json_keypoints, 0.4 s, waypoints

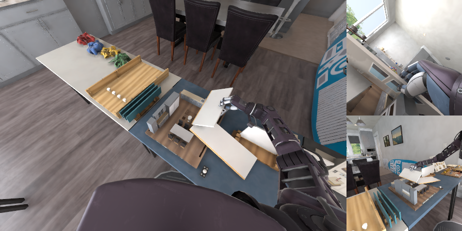R 550 -188 161, 29 65 -70, 25 65 71, 2, tips 14 31 104, 24 45 104, 6 46 104, -8 33 52, -18 33 46. Base. Head 10 58. Camera 119 9 673, 52 9 -85, 17 -98 0
{"arm": {"points": [514.8, -265.8, 245.1, 546.8, -194.9, 153.1, 552.4, -180.5, 168.7], "thumb": [13.9, 30.9, 103.9], "index": [23.9, 45.2, 104.1], "middle": [5.6, 45.7, 104.4], "ring": [-8.1, 33.4, 51.5], "little": [-17.8, 33.1, 46.5]}, "base": [0.0, 0.0, 0.000], "head": [0.175, 1.011]}

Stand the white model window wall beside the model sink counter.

{"arm": {"points": [515.6, -263.6, 248.0, 547.1, -193.4, 155.4, 552.4, -179.8, 169.7], "thumb": [14.4, 46.7, 97.9], "index": [18.5, 39.3, 101.8], "middle": [4.3, 38.6, 101.1], "ring": [-8.1, 33.3, 49.0], "little": [-17.5, 33.6, 43.7]}, "head": [0.173, 1.011]}
